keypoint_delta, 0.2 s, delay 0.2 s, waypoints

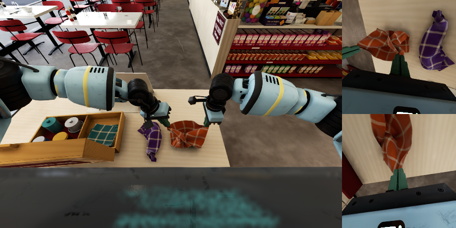R 161 471 318, -1 100 0, -4 0 100, 2. L -20 467 315, 42 91 1, -88 41 22, 2. Base. Head 0 52. Camera 623, 0 78 62, 100 0 0

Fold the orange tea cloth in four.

R522459478499500504500500495 L496465484497500503503497496 B500500500 E499500
